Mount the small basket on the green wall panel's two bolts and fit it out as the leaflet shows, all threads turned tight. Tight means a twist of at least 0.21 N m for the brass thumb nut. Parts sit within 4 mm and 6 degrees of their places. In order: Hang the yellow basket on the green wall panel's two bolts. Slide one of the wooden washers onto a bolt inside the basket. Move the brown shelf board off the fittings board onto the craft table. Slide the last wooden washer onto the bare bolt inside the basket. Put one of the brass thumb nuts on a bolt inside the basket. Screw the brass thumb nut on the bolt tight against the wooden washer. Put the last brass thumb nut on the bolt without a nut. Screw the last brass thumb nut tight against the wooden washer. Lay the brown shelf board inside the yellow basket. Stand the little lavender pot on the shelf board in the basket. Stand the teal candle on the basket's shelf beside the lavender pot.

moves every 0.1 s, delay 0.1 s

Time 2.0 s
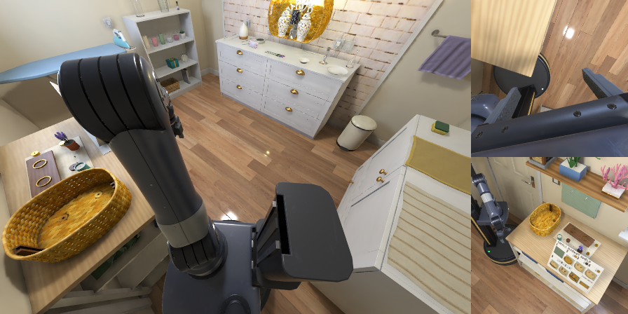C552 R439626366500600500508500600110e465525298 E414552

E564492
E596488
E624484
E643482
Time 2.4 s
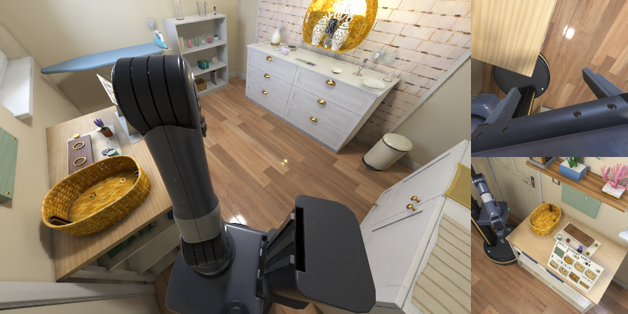C550 R470626376500600500529500596110e480526303 E427550

E650481
E646482
E632484
E607487
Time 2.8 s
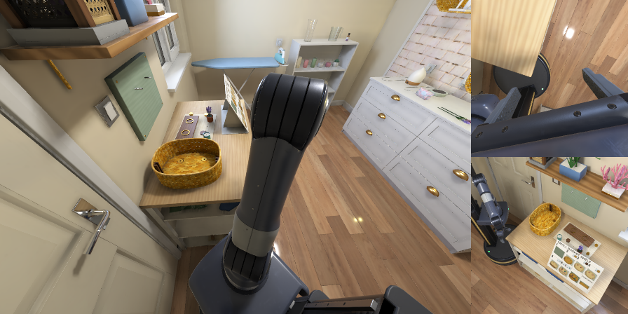C545 R561628365500600499580500561110e527527301 E463546

E573491
hold
hold
hold
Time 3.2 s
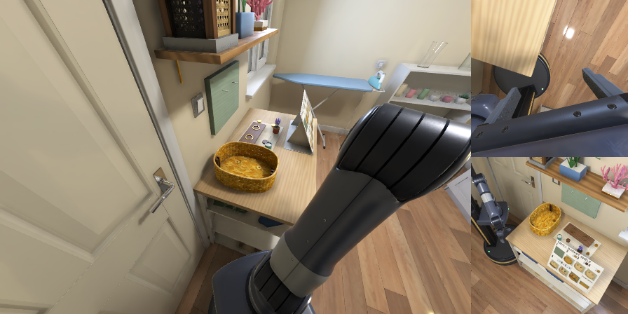C543 R608629332500600499596500527110e552528285 E485543

hold
hold
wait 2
R500498500
R500493500e500494500
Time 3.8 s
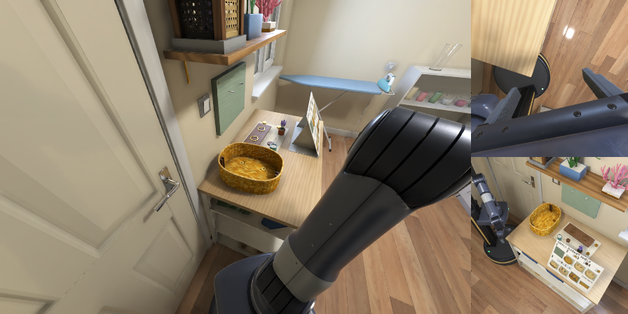C543 R610629330500600499597500525110e553528284 E486543

R500486500e500485500
R499479500e500479500
R499475500e499478499
R500474500e498479498
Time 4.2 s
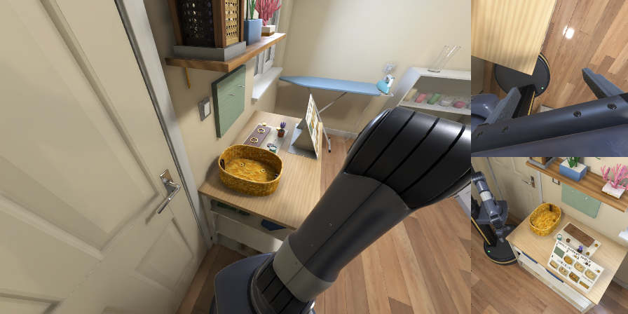C543 R610628330500600500597500525110e553528284 E486543

R500477499e499480499
R500480499e500480500
R500482500e501480501
R500480500e500480500
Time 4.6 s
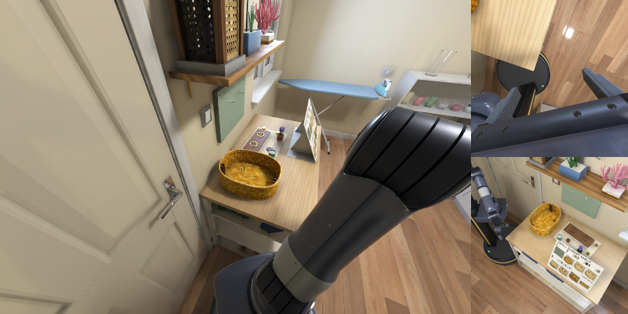C543 R610627330500600499597500525110e552528284 E486543

R499480500e500480500
R499480500e500479500
R500483500e502480501
R500489500e503484502
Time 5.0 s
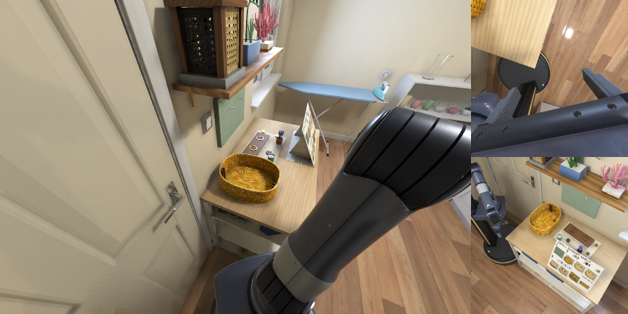C543 R610627330500600500597500525110e553528284 E486543

hold
hold
hold
hold
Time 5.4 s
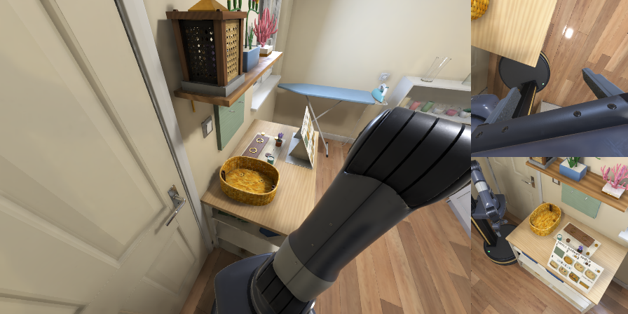C543 R610629330500600499597501525110e553528284 E486543

hold
B499499501
B495495505
B488488511
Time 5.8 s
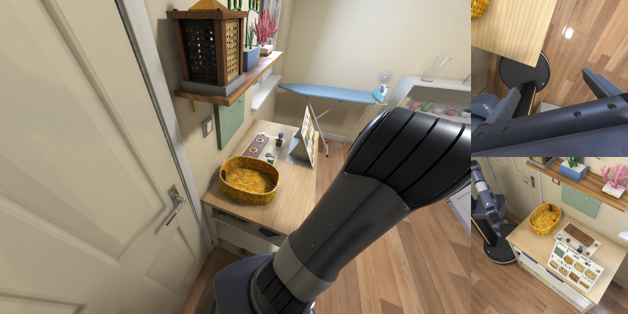C543 R610629330500600499597500525110e553528284 E486543

B481481517
B475475523
B470469529
B465463533
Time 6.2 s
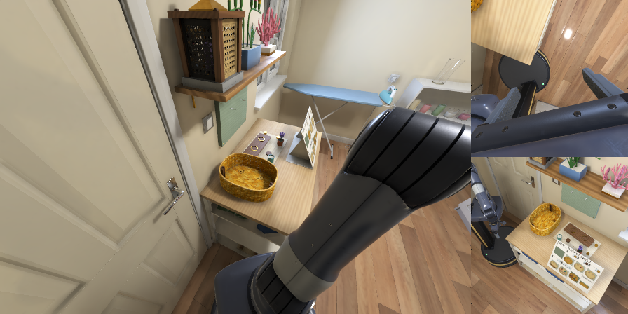C543 R610629330500600499597500525110e552528285 E486543

B461458537
B458456540
B455453544
B454451544
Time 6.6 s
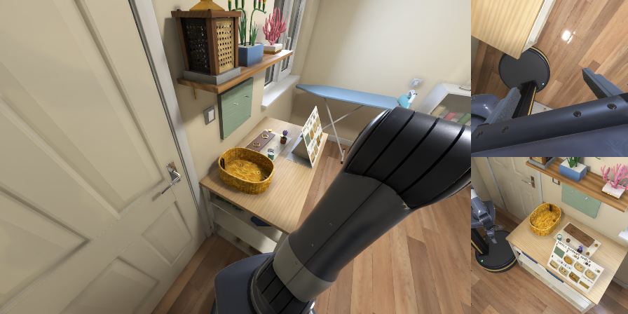C543 R610629330500600499597500525110e551528286 E486543

B453449546
B454450545
B456453543
B458455541
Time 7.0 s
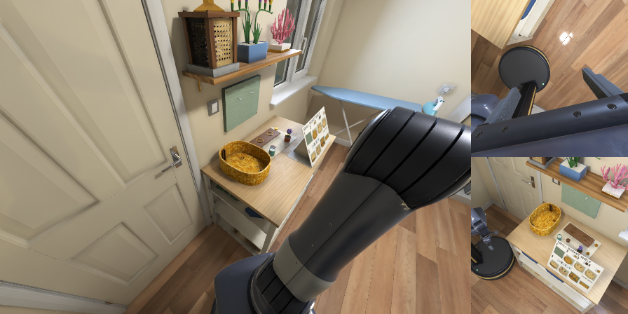C543 R610629330500600500597500525110e550528286 E486543

B460459538
B464463534
B470469528
B475474524
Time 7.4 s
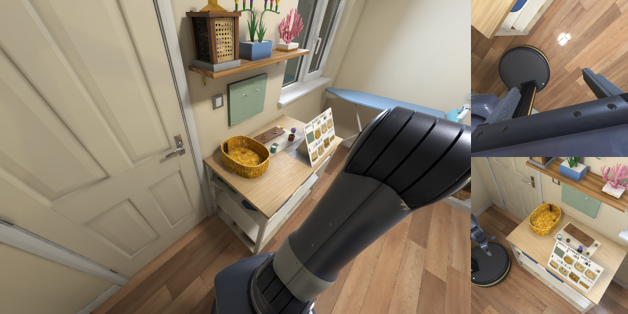C543 R610629331500600500597500525110e553528285 E486543

B481480518
B487487512
hold
B500496503
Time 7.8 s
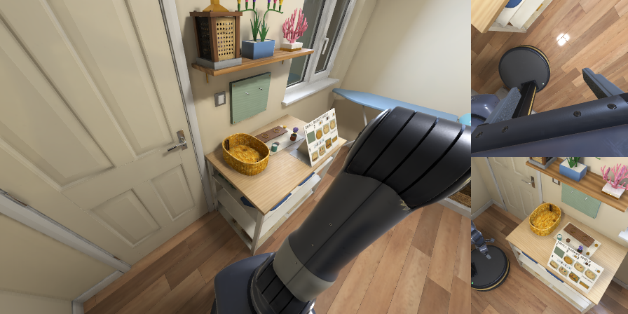C543 R610629330500600500597501525110e552528285 E486543

B502490505
B503481510
B504473513
B505465518
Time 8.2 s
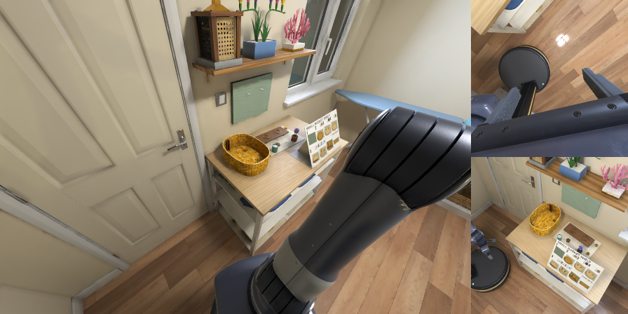C543 R610629330500600500597500525110e554528284 E486543

B506459521
B507452525
B509447528
B510442530
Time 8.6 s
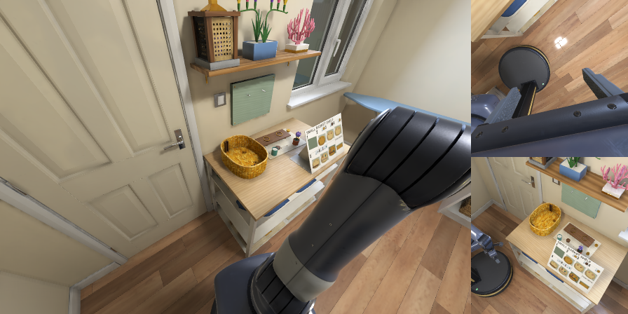C543 R610629330500600500597500525110e551528283 E486543

B510438532
B511435534
B512431536
B512431535
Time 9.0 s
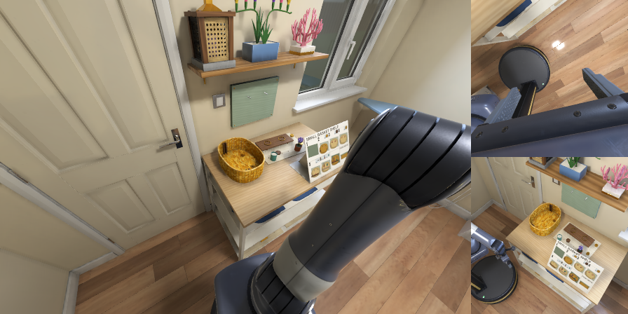C543 R610629330500600500597500525110e550528283 E486543

B512431536
B512432536
B511434534
B510437532
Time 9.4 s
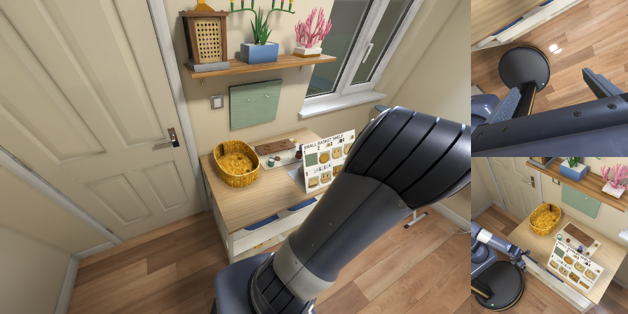C543 R610629330500600499597500525110e550528283 E486543

B510441530
B509447528
B508453525
B506459521
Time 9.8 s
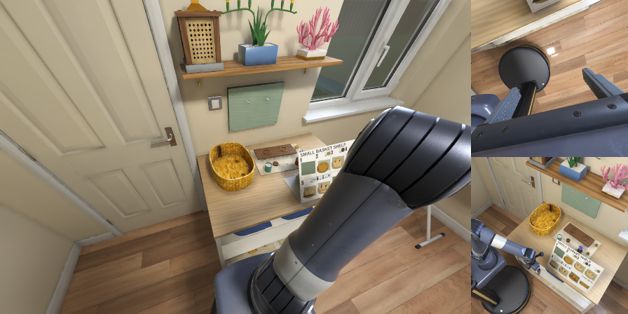C543 R610629330500600499597500525110e551528283 E486543

B505466517
B504473514
B503481510
B501490505
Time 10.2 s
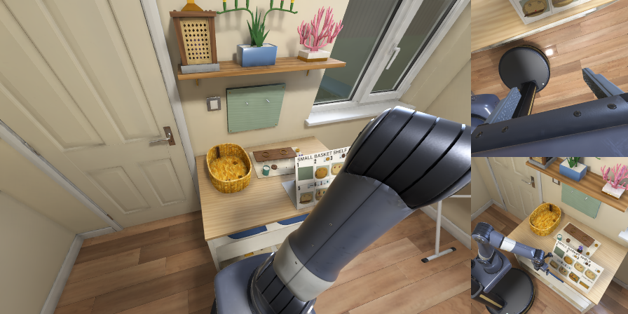C543 R610629330500600499597501525110e553528284 E486543

hold
hold
hold
hold
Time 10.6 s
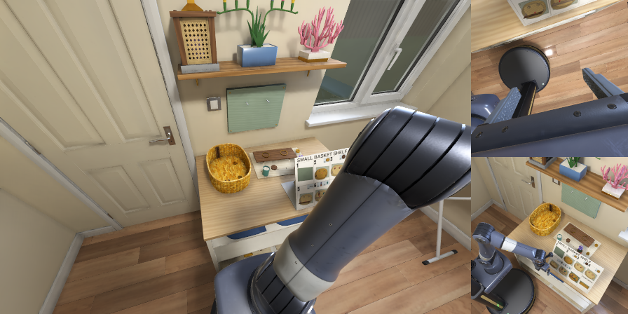C543 R610629330500600499597500525110e553528284 E486543

R495502507500505500464
R488504515500512500500
R480507525499519501500
R474510533499526501500
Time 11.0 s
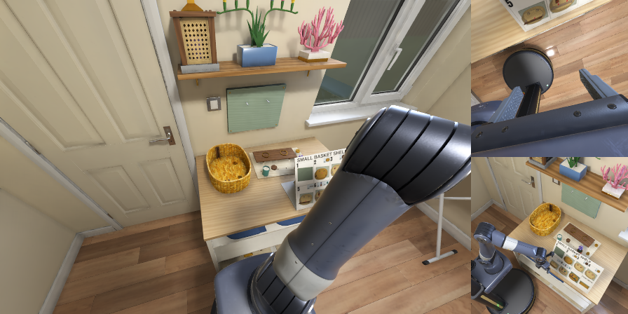C543 R606630335500600499599500513096e553528286 E486543

R469512540499531501500
R467513544499534501500
R466513544499535501500
R466513544500535500500
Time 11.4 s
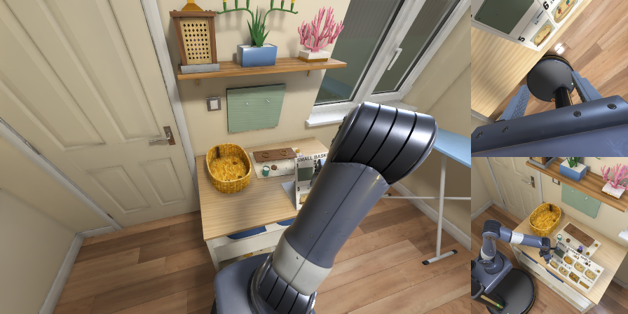C543 R593636353498600497594501466074e553531295 E486543

R465513544500536500500
R464514544500537500500
R465514543499536500500
R465514543499536500500
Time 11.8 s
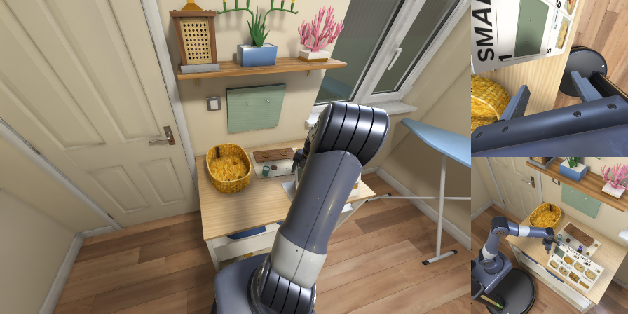C543 R578642372498600497563500422074e551536307 E486543

R464514543500537500500
R464513543500537500500
R464513542500536500500
R464514542500537500500
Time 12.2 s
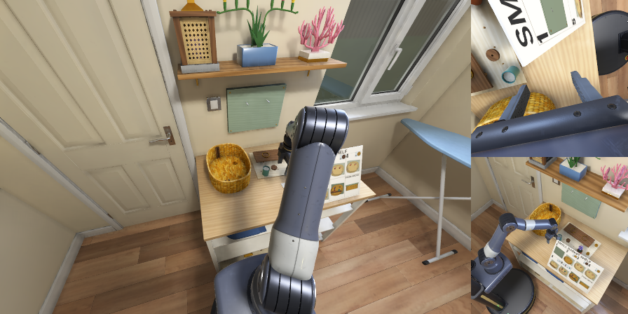C543 R565647389497600497520498402074e547544321 E486543

R464514542500537500500
R463514542501537500500
R464514541501537499500
R464514541501538500500
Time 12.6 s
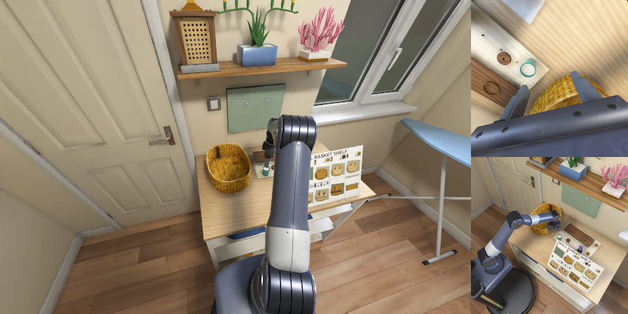C543 R547654410497600499459498409074e541555334 E486543

R464514542502538500500
R465514540502537500500
R467513536502535500500
R472511530502530501500
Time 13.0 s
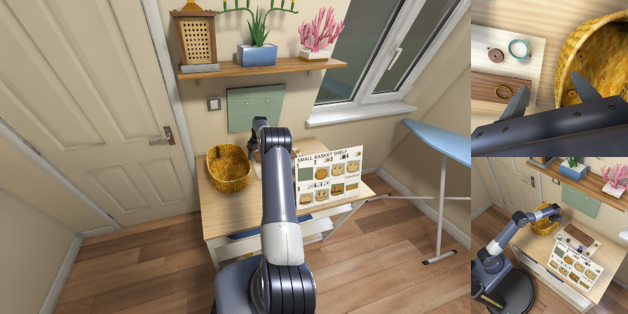C543 R531661428498600502416499445074e533571346 E486543

R479507521502522501500
R487505513502514500500
R494502506502508500500
R498500501
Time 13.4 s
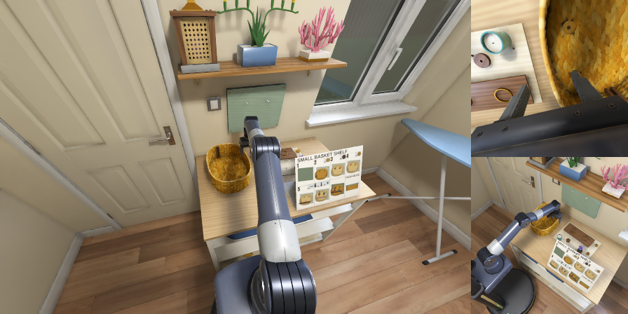C543 R523665437499600505404500472074e528584352 E486543

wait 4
R501499499
hold
R501498498
hold
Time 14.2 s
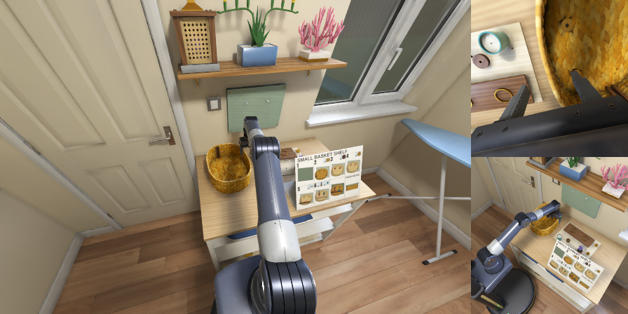C543 R523664437499600505404500473074e528584352 E486543

hold
hold
R500506500
R500514500
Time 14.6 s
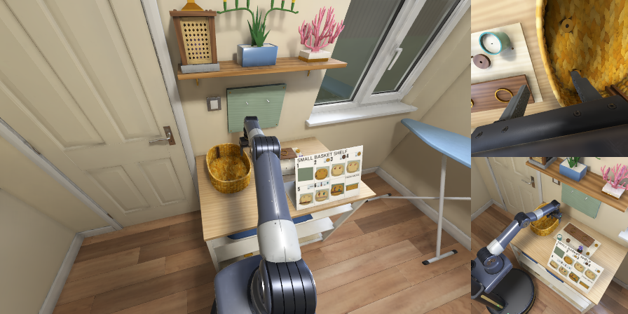C543 R523664437499600505404500473074e528584352 E486543

R500522499
R499526499
R499526499
R499522500
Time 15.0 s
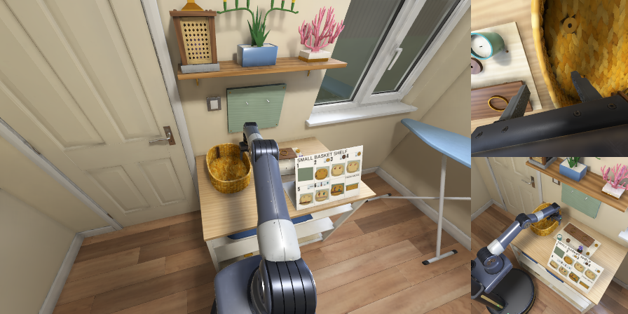C543 R522675437499600505404500473074e528589353 E486543

R500517499
R500511500
R501505499
R501501499
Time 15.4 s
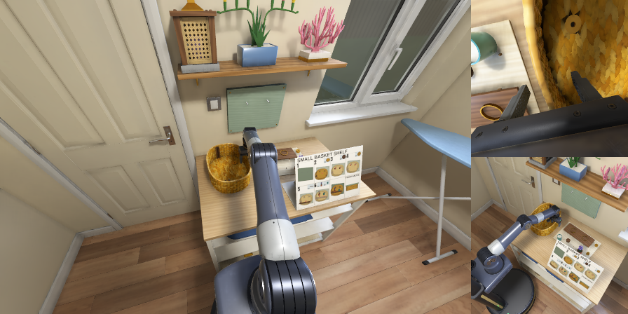C543 R522681437499600505404500473074e527593354 E486543

hold
hold
R500499499500500500460
R500499499500500500460
R500499499500500500460
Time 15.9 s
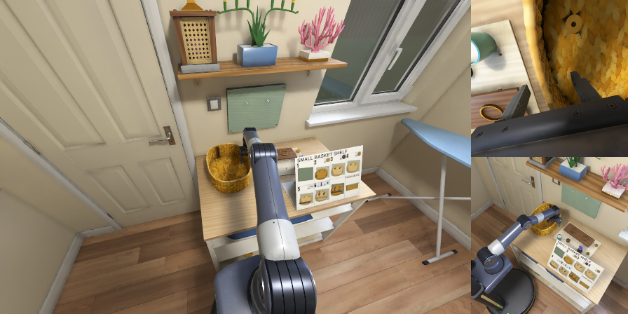C543 R522682437499600505404500473072e527594354 E486543

R500499499500500500460
R500499499500500500460
R500499499500500500460
R500499499500500500464
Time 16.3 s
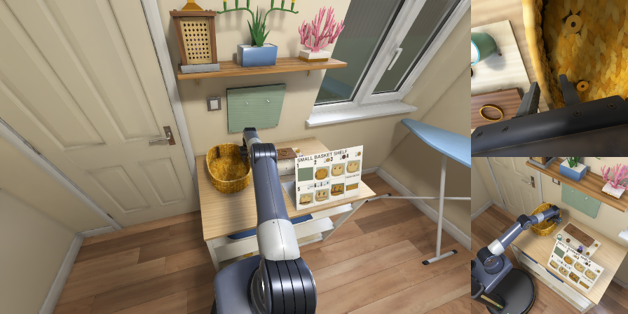C543 R522682437499600505404500473032e527594355 E486543

hold
hold
hold
hold
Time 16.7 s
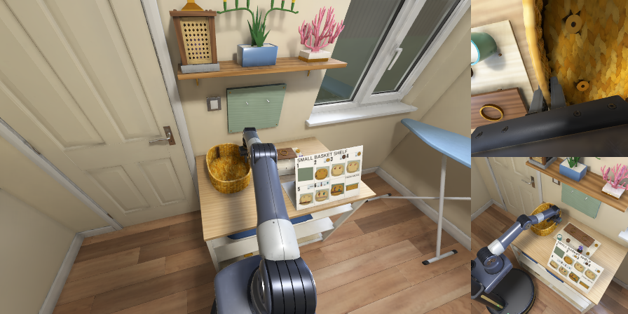C543 R522682437499600505404500473008e527594355 E486543

hold
R501495499
R501488499
R501476498
R501466498501498502500
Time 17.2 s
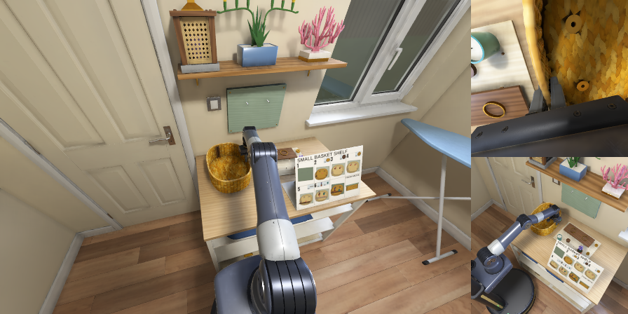C543 R523680437500600505404501473008e527592354 E486543

R504457500505492503500
R507454502509485503500
R510456504513481502500
R512461505515480502500
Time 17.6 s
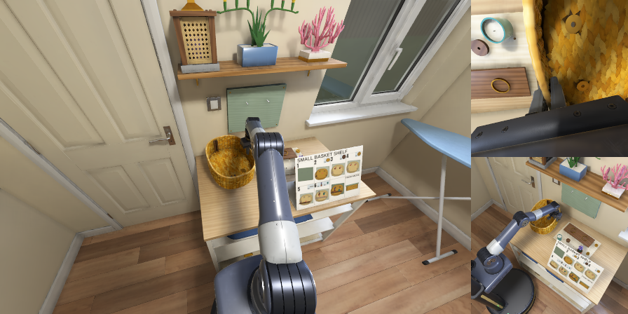C543 R525661438496599515410503457008e529578349 E486543

R513464505516479501500
R513464504516479499500
R512464503517480498500
R511464503517481498500
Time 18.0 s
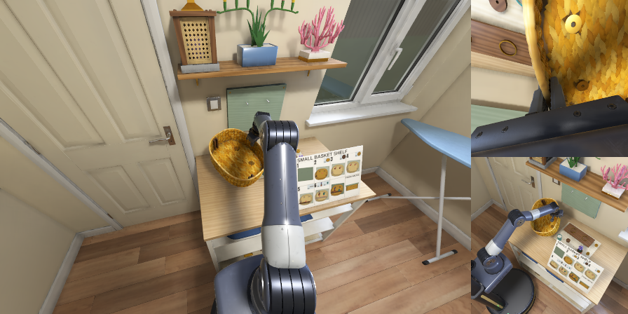C543 R529647440490593534426516435008e533562340 E486543

R511464502517482496500
R511463502518482495500
R510462502518483494500
R511462502518484493500
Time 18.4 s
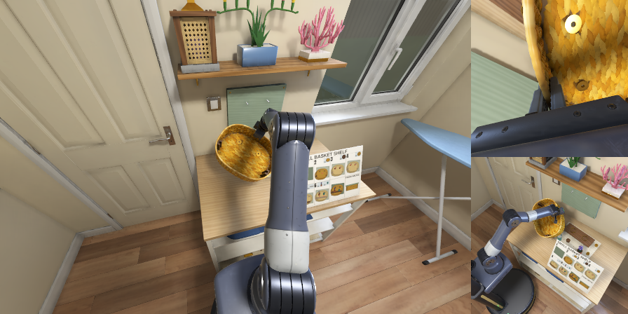C543 R535630442483580558451544425008e537552331 E486543

R511463502519485492500
R511463501519487491500
R510464501518489490500
R509466501517490490500
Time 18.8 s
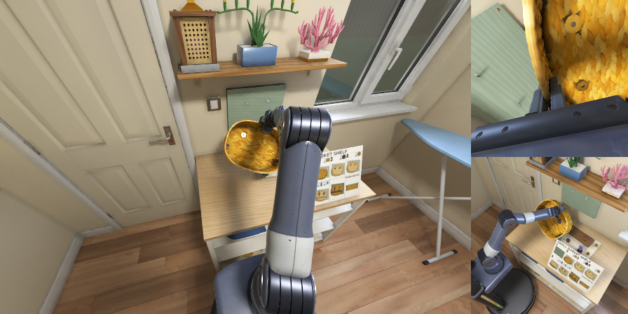C543 R539616443479565573472568432008e540545323 E486543

R510467502517491489500
R509469502517492489500
R508472501515494490500
R507476501513496491500
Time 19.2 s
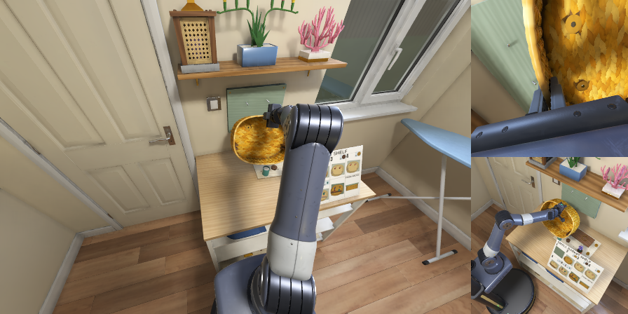C543 R543601445477545586496588453008e542541318 E486543

R505481500510497493500
R503487500507498495500
R502491499504499497500
R501496499502499499500
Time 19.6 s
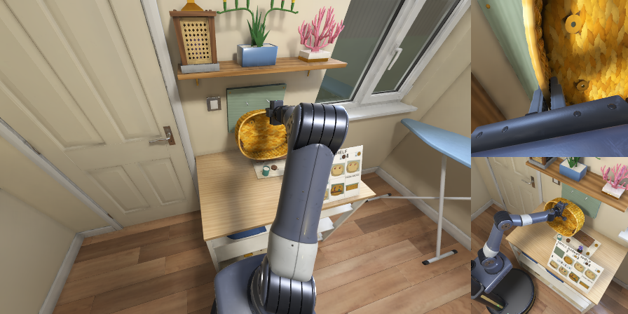C543 R545594446478536591506593464008e542540316 E486543

hold
hold
hold
R500498498501500499500
hold
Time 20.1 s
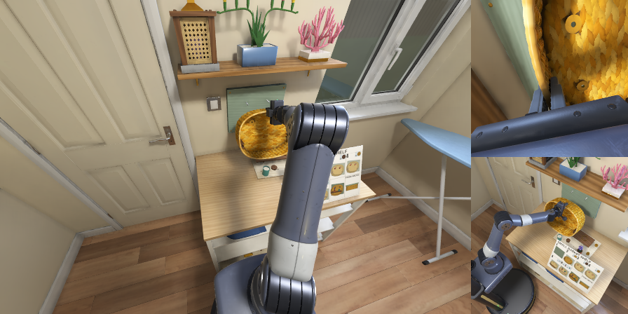C543 R545594446478535591507594466008e542540316 E486543

hold
hold
hold
R499496504503499501500
R499492511507498502500
